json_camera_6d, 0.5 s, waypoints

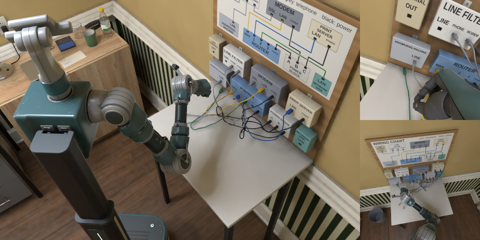R 92 -125 1542, -1 41 91, 88 -43 21, 0, tips 15 42 124, 17 53 126, 6 44 68, -10 41 60, -21 40 54. Base. Camera 1248, -8 -64 -76
{"arm": {"position": [0.092, -0.125, 1.542], "rotation": [-0.473, -0.805, 0.357, 0.881, -0.426, 0.206], "gripper": 0.000, "thumb": [0.015, 0.042, 0.124], "index": [0.017, 0.053, 0.126], "middle": [0.006, 0.044, 0.068], "ring": [-0.010, 0.041, 0.060], "little": [-0.021, 0.040, 0.054]}, "base": [0.000, 0.000, 0.000]}

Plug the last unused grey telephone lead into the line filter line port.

{"arm": {"position": [0.072, -0.095, 1.574], "rotation": [-0.786, -0.619, 0.008, 0.520, -0.654, 0.549], "gripper": 0.000, "thumb": [0.015, 0.046, 0.123], "index": [0.017, 0.050, 0.124], "middle": [0.006, 0.044, 0.068], "ring": [-0.010, 0.041, 0.060], "little": [-0.021, 0.040, 0.055]}, "base": [0.000, 0.000, 0.000]}
